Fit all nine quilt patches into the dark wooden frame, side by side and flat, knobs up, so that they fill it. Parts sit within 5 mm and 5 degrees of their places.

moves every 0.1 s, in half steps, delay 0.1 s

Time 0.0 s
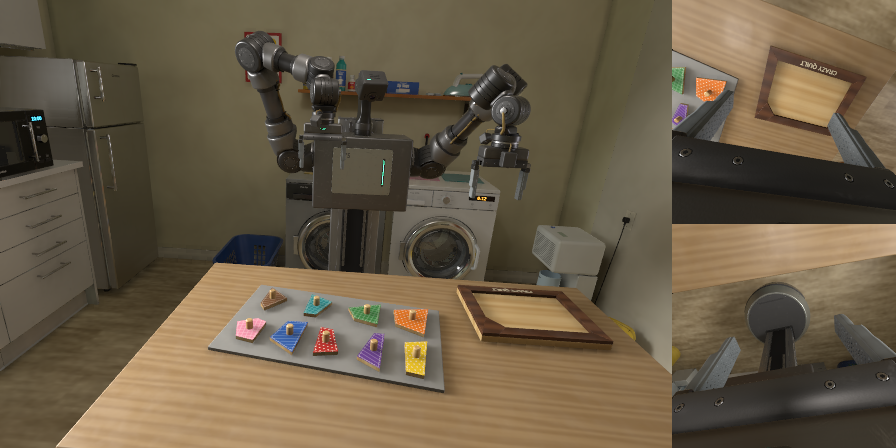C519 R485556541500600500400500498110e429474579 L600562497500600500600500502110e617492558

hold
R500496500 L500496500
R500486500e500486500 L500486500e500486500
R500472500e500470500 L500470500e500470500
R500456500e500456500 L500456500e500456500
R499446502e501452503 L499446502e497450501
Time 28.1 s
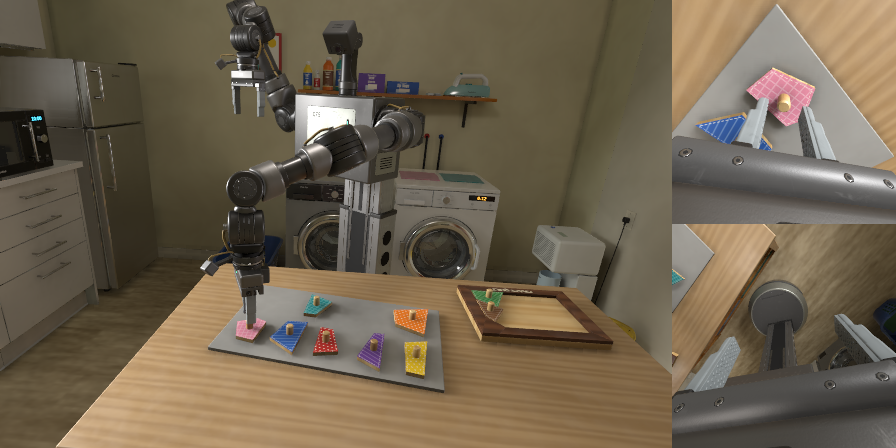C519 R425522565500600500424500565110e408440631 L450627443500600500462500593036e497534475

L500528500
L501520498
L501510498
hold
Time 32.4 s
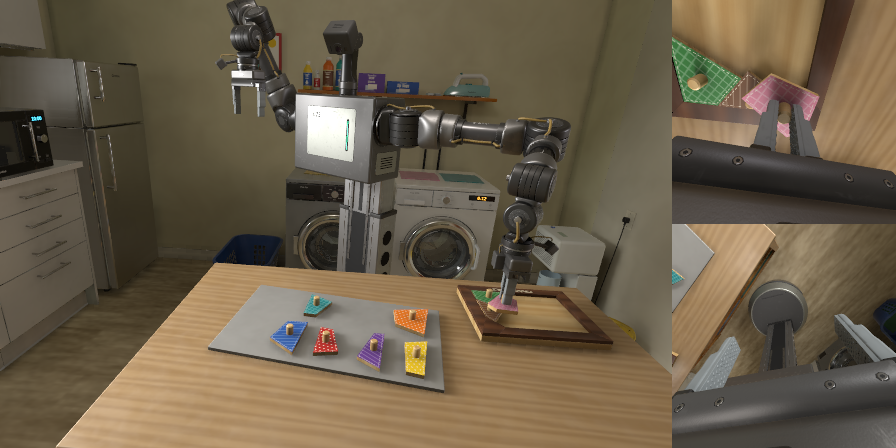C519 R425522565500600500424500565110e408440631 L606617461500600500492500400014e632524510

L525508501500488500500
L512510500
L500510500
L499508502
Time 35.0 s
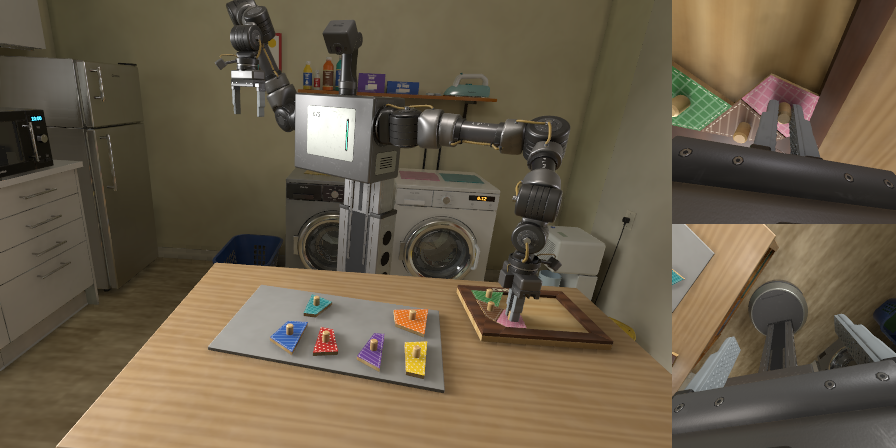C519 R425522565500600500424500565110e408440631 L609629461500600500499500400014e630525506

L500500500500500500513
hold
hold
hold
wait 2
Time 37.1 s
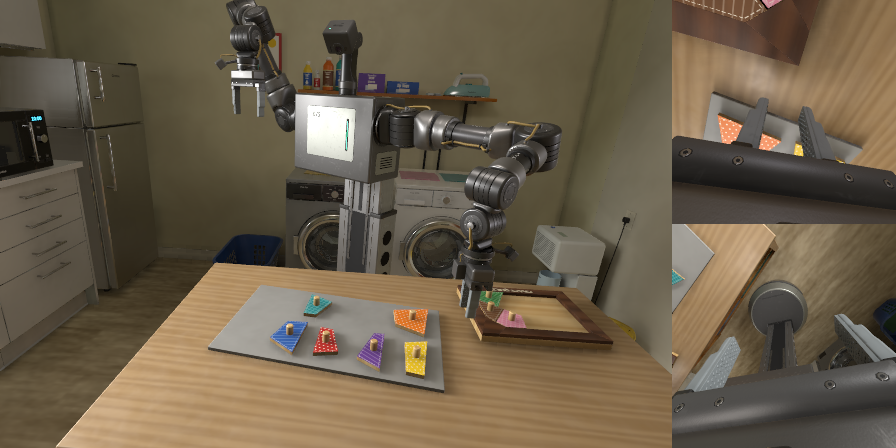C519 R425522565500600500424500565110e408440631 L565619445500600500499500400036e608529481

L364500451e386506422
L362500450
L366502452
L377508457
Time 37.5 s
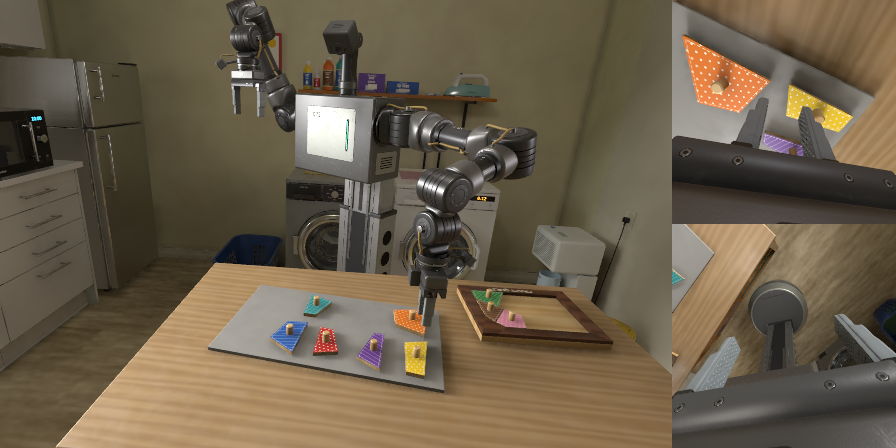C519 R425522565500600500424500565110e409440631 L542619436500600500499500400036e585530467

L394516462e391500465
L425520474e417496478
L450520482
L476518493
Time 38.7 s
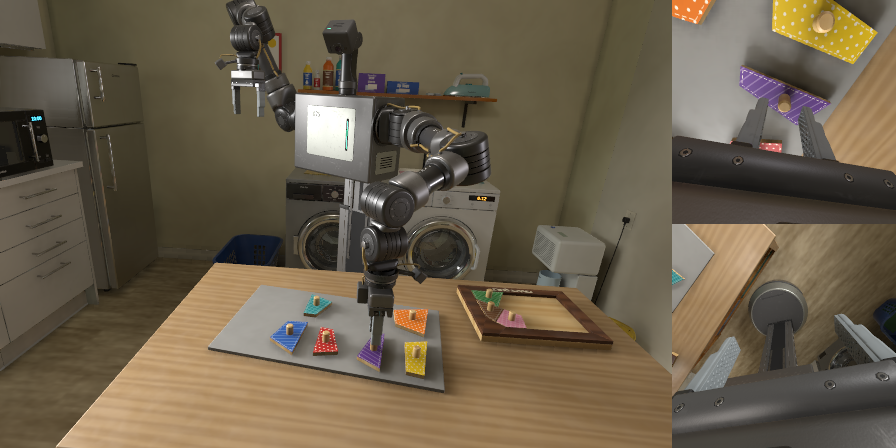C519 R425522565500600500424500565110e408440631 L521626428500600500499500400036e565533461

L499528497
L500520500
L499510502
hold
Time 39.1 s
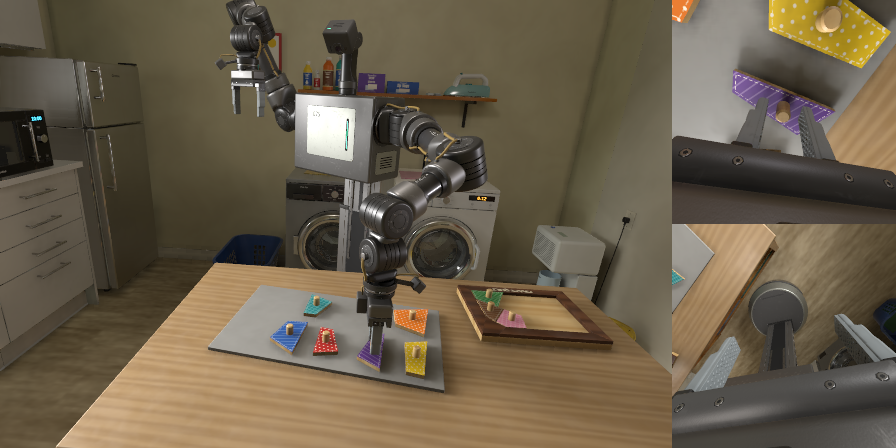C519 R425522565500600500424500565110e408440631 L521631428500600500499500400036e564535462

L500500500
L500500500500500500464
hold
hold
hold
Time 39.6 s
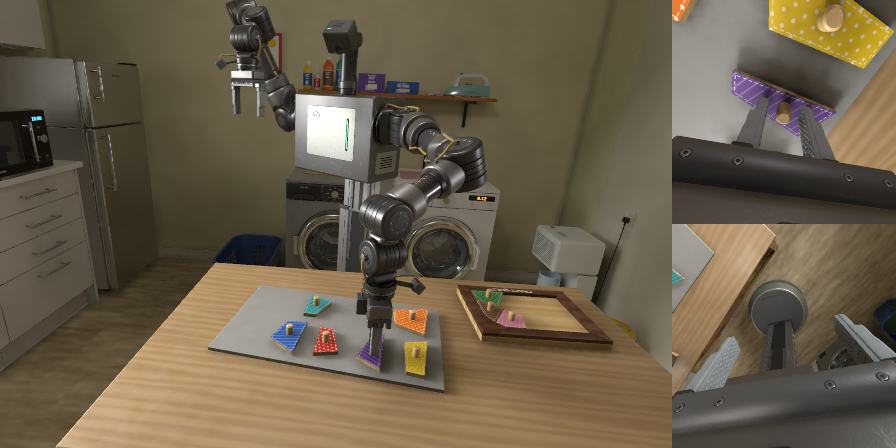C519 R425522565500600500424500565110e408440631 L520631428500600500499500400022e563535462

hold
hold
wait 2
L502492501
L502482501
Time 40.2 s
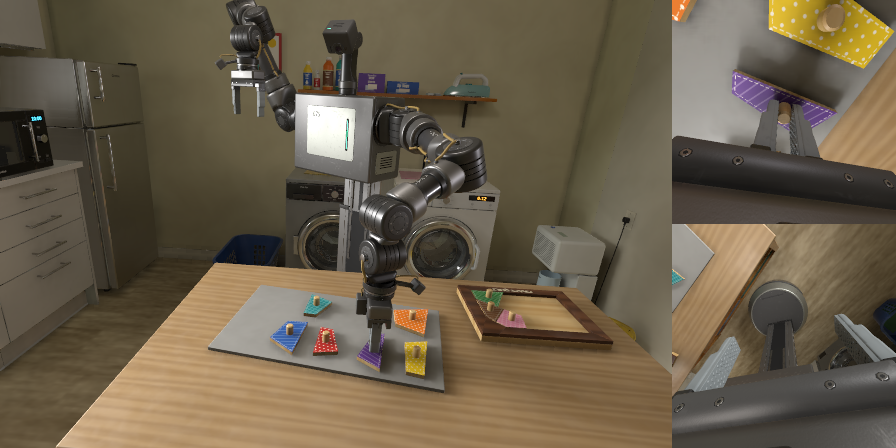C519 R425522565500600500424500565110e408440630 L521631428500600500499500400014e564535462

L500468500
L502456501
L514450508
L527450516e539466505
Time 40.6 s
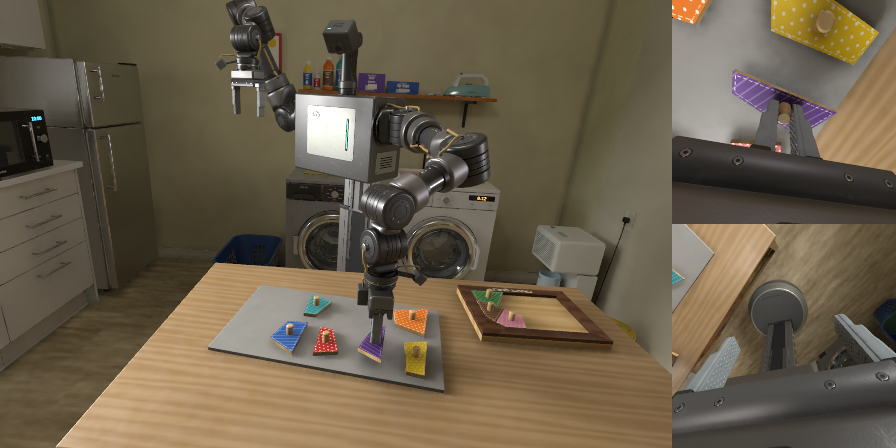C519 R425522565500600500424500565110e408440630 L521623428500600500499500400014e567532462

L552460529e563464512
L578474542e586472524
L603488557
L615496564500502500500
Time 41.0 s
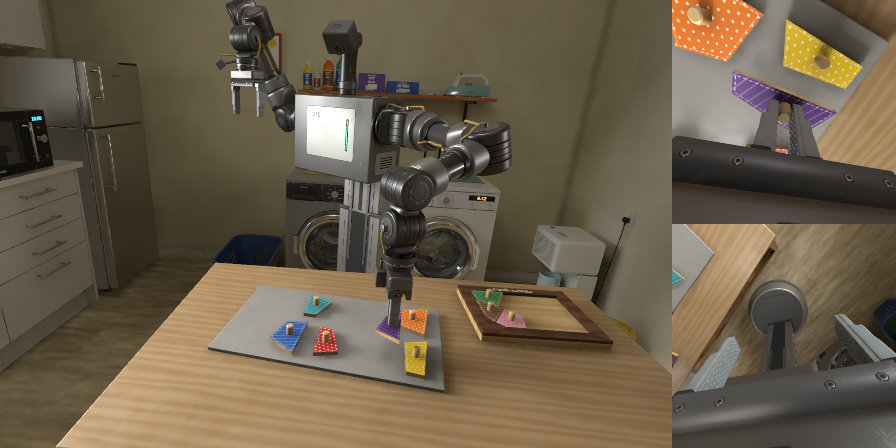C519 R425522565500600500424500565110e408440631 L535618436500600500499500400014e583526466

L621498566
L621500566
L620500568
L619500569
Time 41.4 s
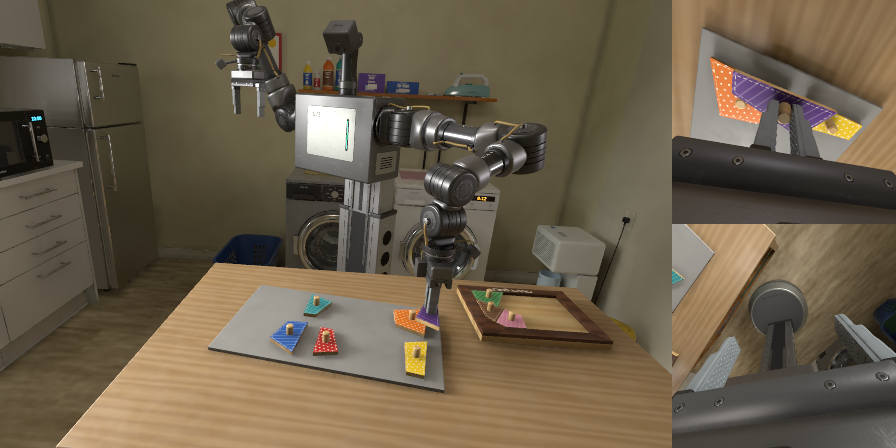C519 R425522565500600500424500565110e408440631 L559618449500600499498499400014e607527480

L622498569501502498500
L623500567
L622500569
L622500569
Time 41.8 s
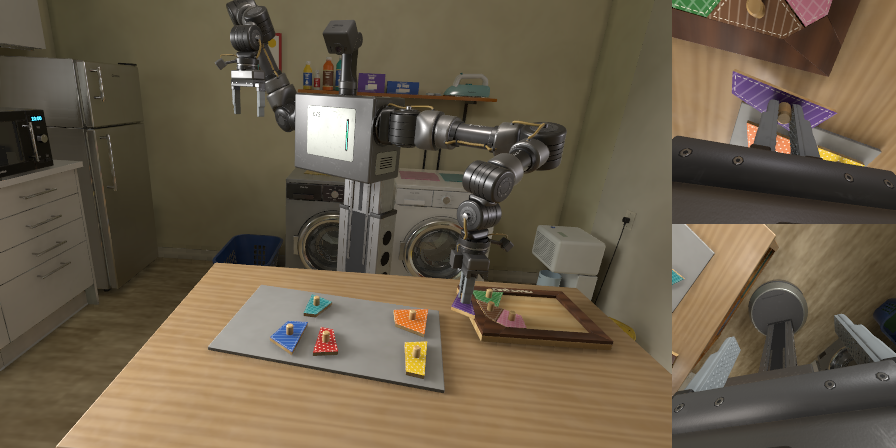C519 R425522565500600500424500565110e408440631 L583618463500600500497500400014e625527500

L623498567e565478613
L618498564500502500500
L608500560
L595500552
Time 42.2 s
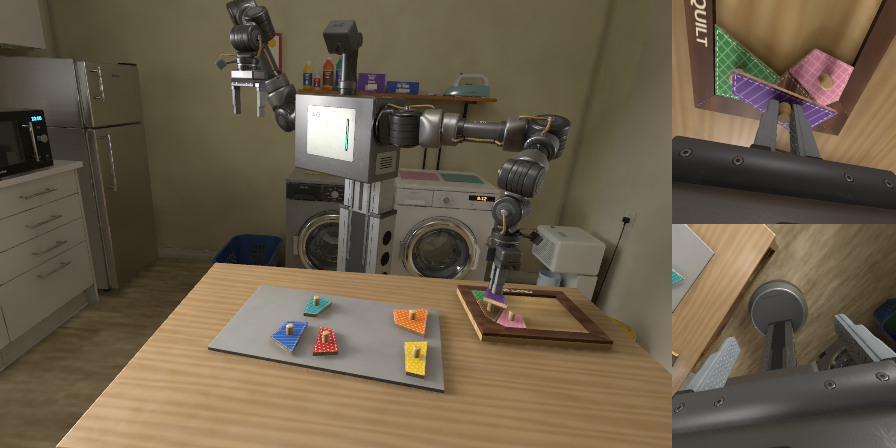C519 R425522565500600500424500565110e408440631 L606618476500600500496500400014e637522521

L568502538
L544504524e511498537
L521508512e504506516
L508510502
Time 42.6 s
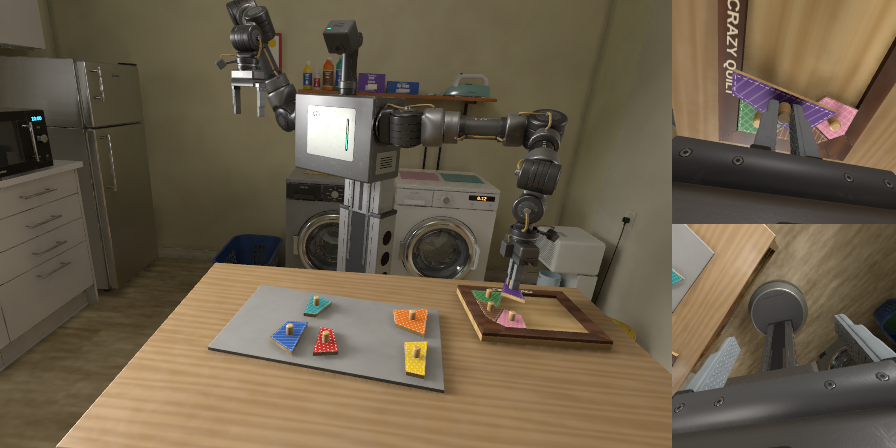C519 R425522565500600500424500565110e408440630 L617618482500600500496500400014e640521530

L500510500
L500508500
hold
hold
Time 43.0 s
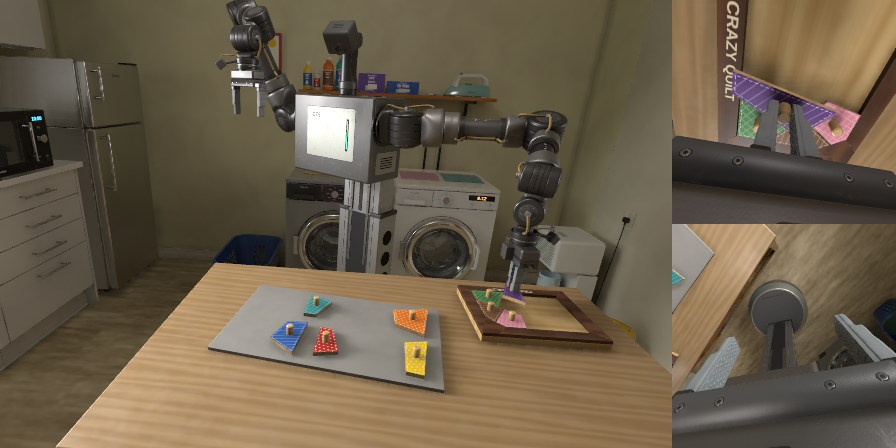C519 R425522565500600500424500565110e408440631 L617620482500600500496500400014e640522530

hold
L498508499
L498518499
L500528500
L500530500
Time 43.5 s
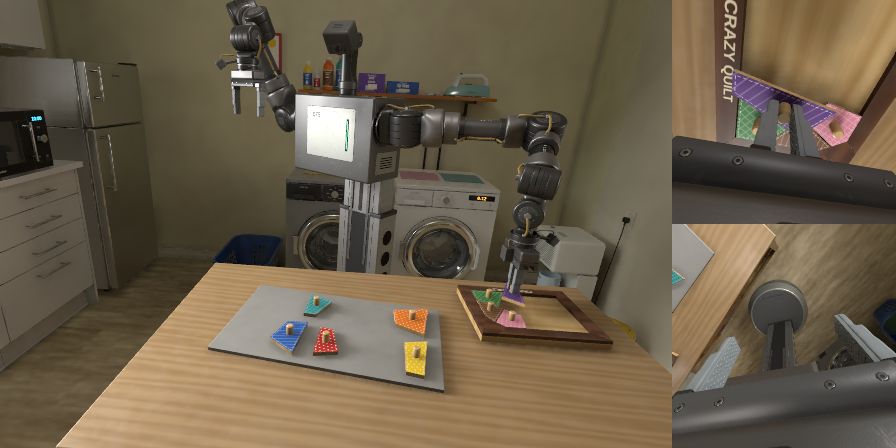C519 R425522565500600500424500565110e408440631 L617622482500600500496500400014e639523529

L500526500500502500500
L500520500
L497516501
L493512503
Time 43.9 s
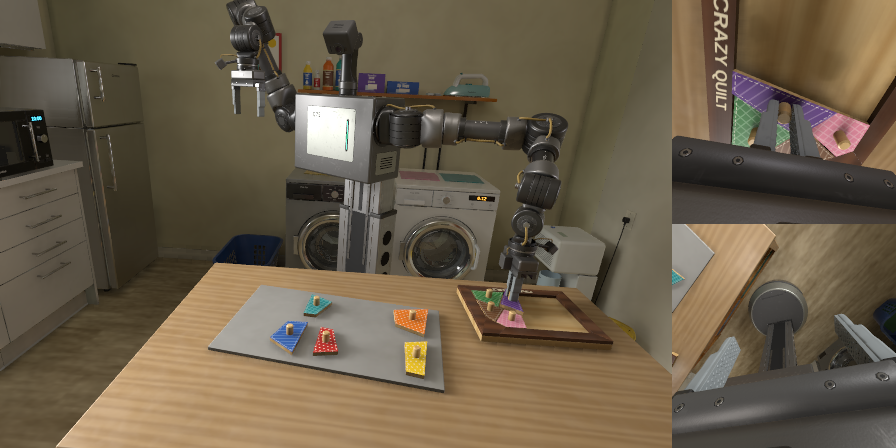C519 R425522565500600500424500565110e408440631 L617627482500600500495500400014e639524527

L495510501
L497508501
hold
hold
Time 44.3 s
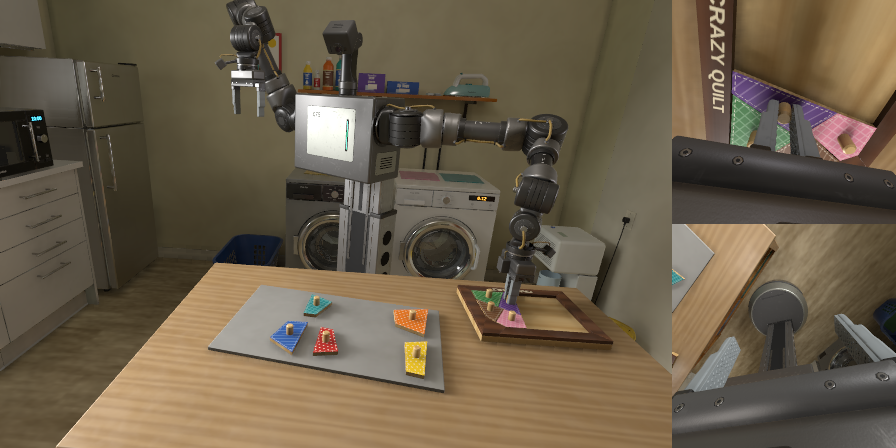C519 R425522565500600500424500565110e408440631 L616629482500600500495500400014e639524526

hold
L500502500500500500513
hold
hold
hold
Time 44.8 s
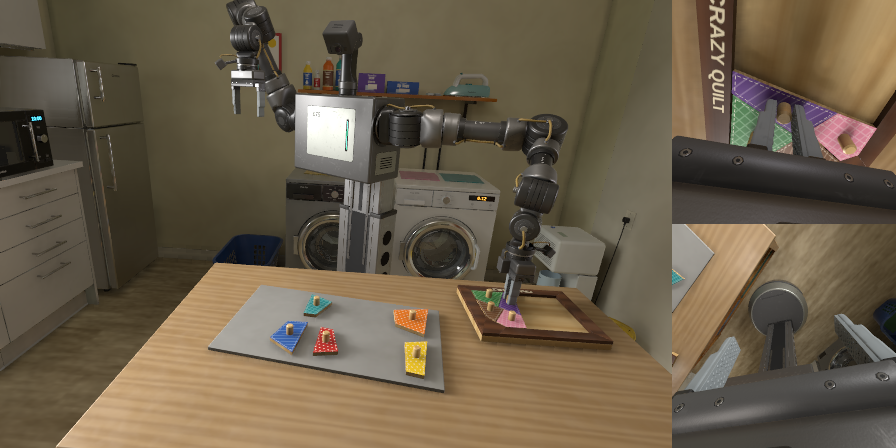C519 R425522565500600500424500565110e408440631 L616630482500600500495500400027e639524526

hold
hold
L497488501
L497476501e504496512
L496462500e503492514
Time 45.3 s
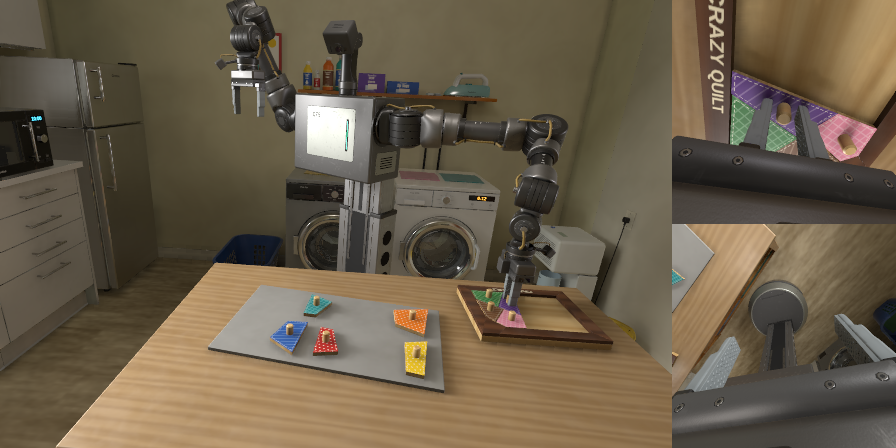C519 R425522565500600500424500565110e408440631 L616628482500600500495500400027e639524527

L490454497500498500509e503492511
L468458490
L442468484500496500500
L409484473500494500500
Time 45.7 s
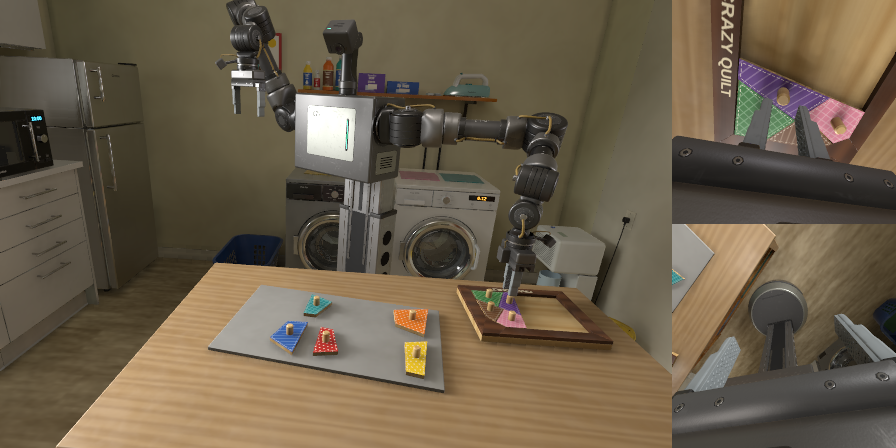C519 R425522565500600500424500565110e408440630 L612620481500600500496500400036e638523526

L387494467502492501500
L369500461502490501500
L365500461500490500500
L363500460500490500500
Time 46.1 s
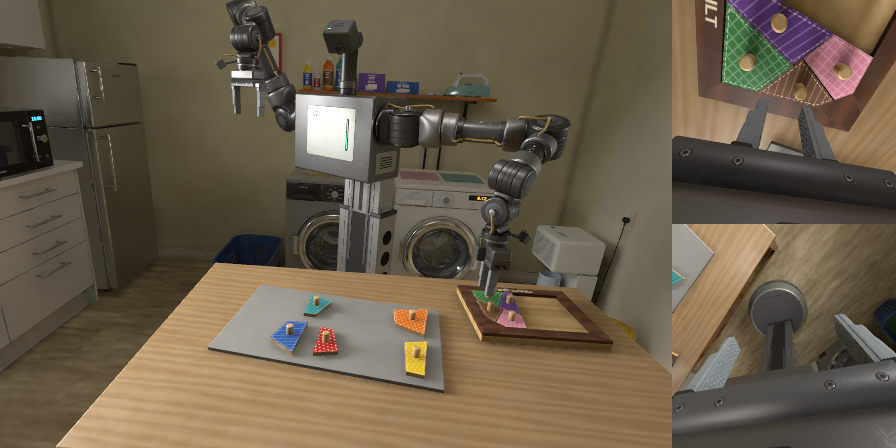C519 R425522565500600500424500565110e408440631 L589619474500600500502500400036e630524506

L362498462500490500500
L363498460500490500500
L363500460500490500500
L361500459500490500500
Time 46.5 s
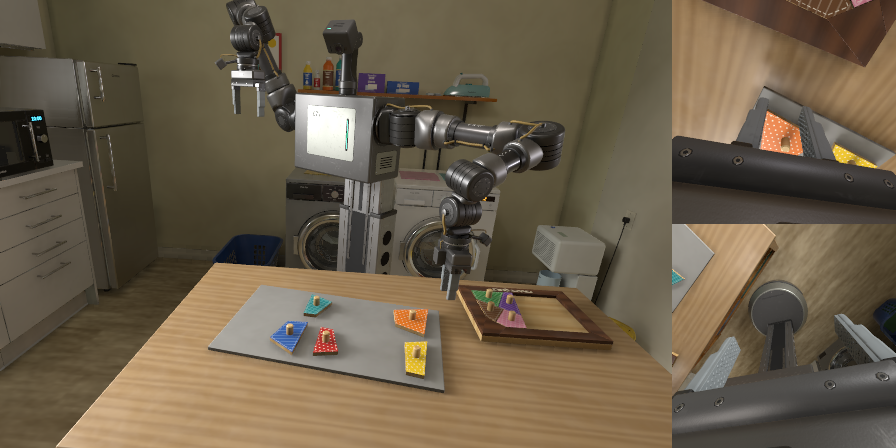C519 R425522565500600500424500565110e408440631 L563619466500600500509500400036e611528484

L362500462500490500500e380506412
L362500462499490502500
L363498460499490502500
L362498462500490500500e364494442
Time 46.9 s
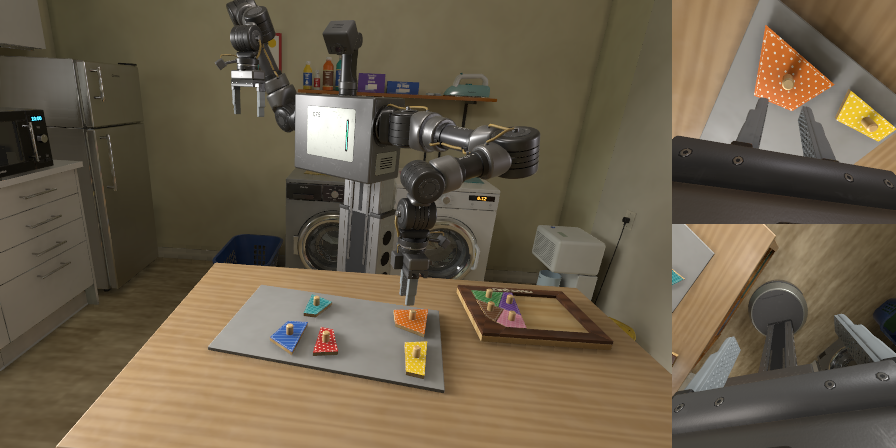C519 R425522565500600500424500565110e409440631 L535619458500600500516500401036e587529468

Re500498500 L363500460500490500500e362490454
L364498458500490500500e363486467
L362500462499490502500e358484473
L365502461499490502500e361490487
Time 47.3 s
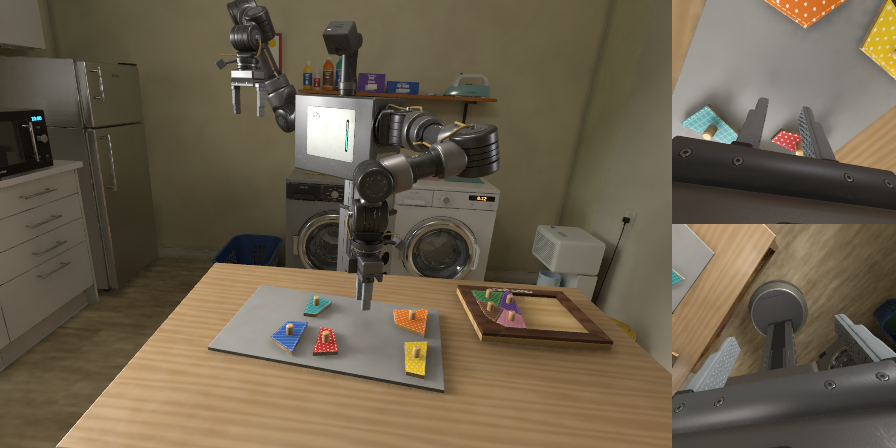C519 R425522565500600500424500565110e409440631 L508619449500600501523501403036e559527460

L368502460499492502500e364500498
L377508464500492500500
L396514471498492499500
L425520478
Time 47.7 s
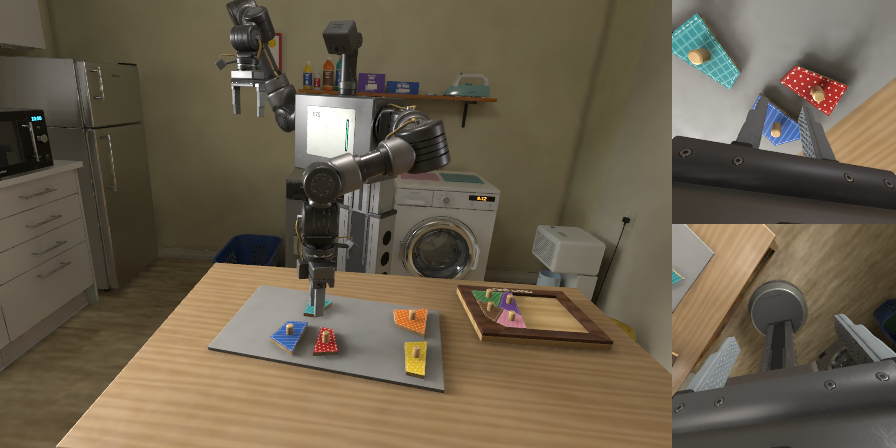C519 R425522565500600500424500565110e409440631 L483620442500600501529501404036e532528461

L453522486
L479518492499498502500
L492514498
hold
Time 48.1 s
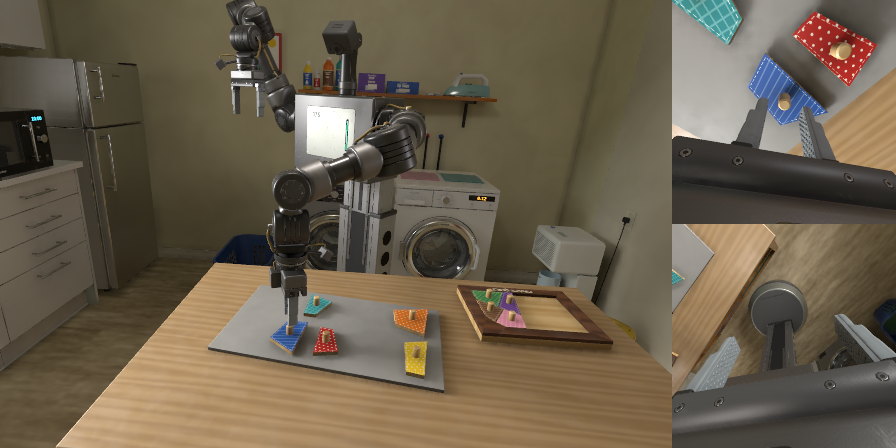C519 R425522565500600500424500565110e409440631 L474624439500600500531500405036e524531463

L500502500
hold
hold
hold
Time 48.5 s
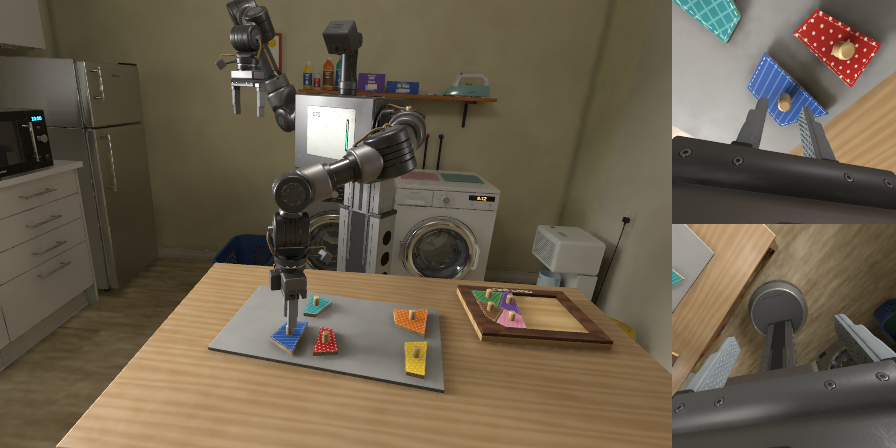C519 R425522565500600500424500565110e409440631 L474624439500600500531500405036e525531463

L500506500
L501514498
L501524498
L500530500
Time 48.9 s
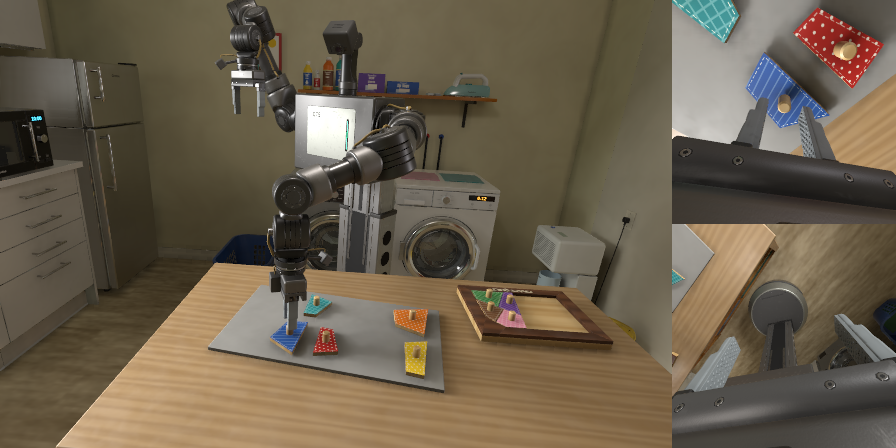C519 R425522565500600500424500565110e409440631 L474628439500600500531500405036e524533463

L500528500
L500520500
L500510500
hold
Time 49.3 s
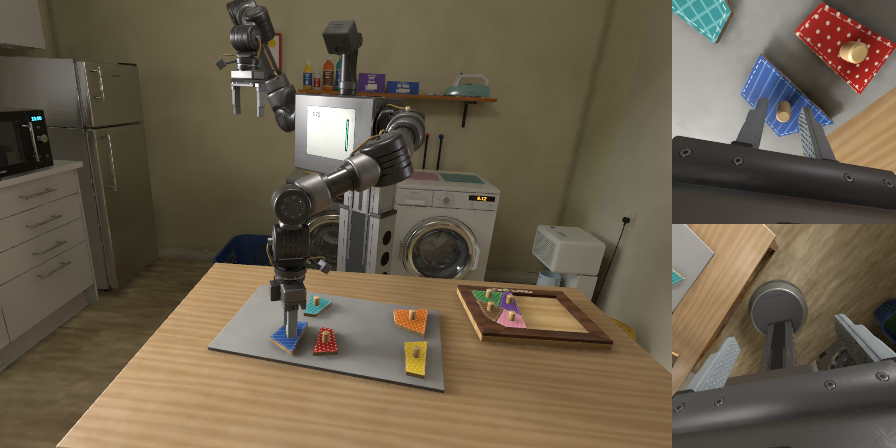C519 R425522565500600500424500565110e409440631 L474631439500600500531500405036e523536464

hold
L500500500500500500464
hold
hold
hold
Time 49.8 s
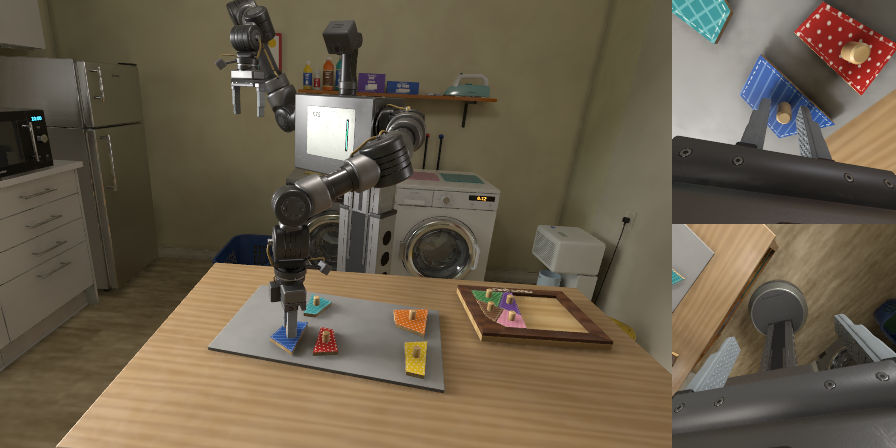C519 R425522565500600500424500565110e409440631 L474631439500600500531500405016e523536464

hold
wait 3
L500492500
L500482500
L500466500
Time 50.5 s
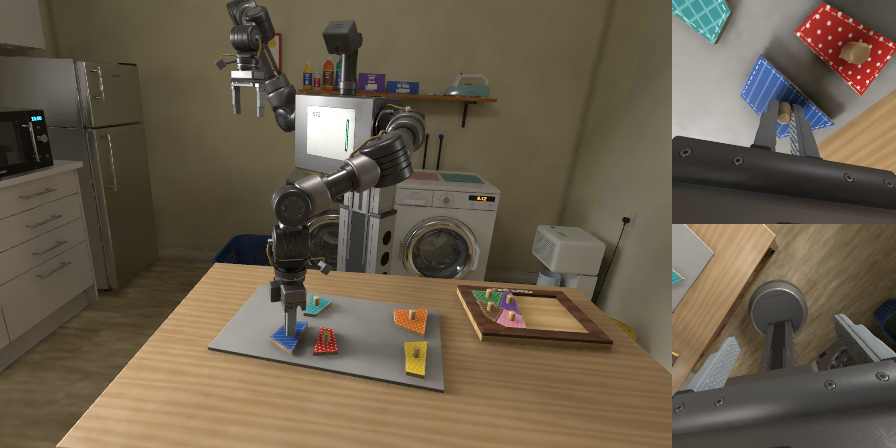C519 R425522565500600500424500565110e409440631 L474630439500600500531500405014e523535463

L503456502500502500500
L514450504500508500500
L529452506500518500500e538462488
L556460508500534500500e563458484
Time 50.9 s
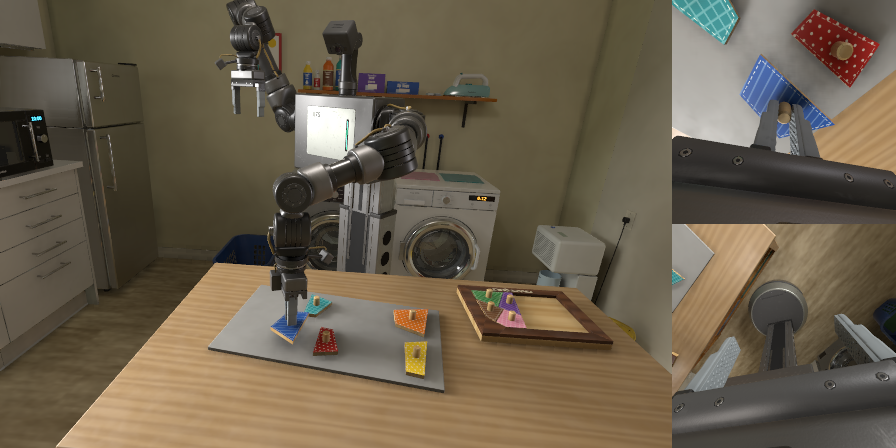C519 R425522565500600500424500565110e409440631 L475622439500600500528500404014e528529462

L581472513501548498500
L606486517501562498500
L619494520502570501500
L626500519502574501500
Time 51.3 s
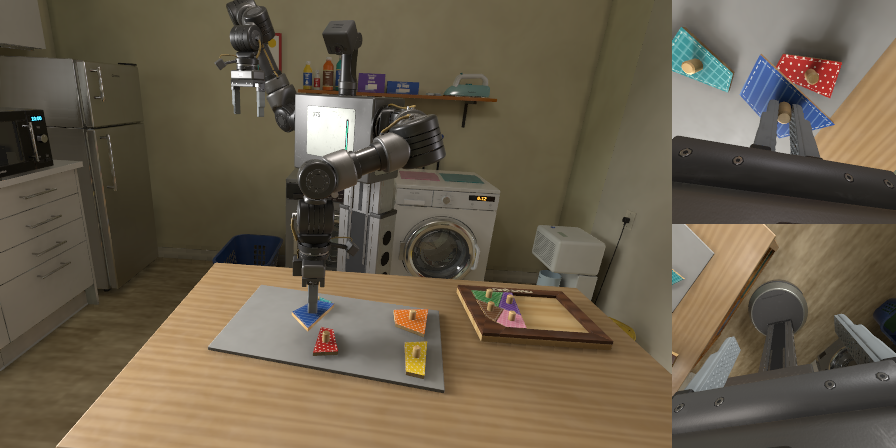C519 R425522565500600500424500565110e409440631 L492617442500600499493499400014e548523460

L627500522501576498500
L628500521501576498500
L627500522500576500500
L626500519500576500500e620492533
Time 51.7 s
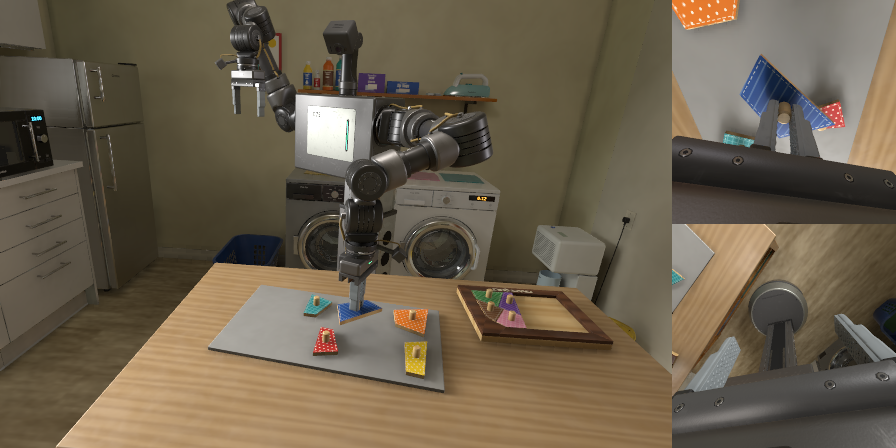C519 R425522565500600500424500565110e409440631 L517617446500600500444500417014e573522463

L625500521500576500500
L626498519501576498500
L627500522501576498500
L628498521500578500500
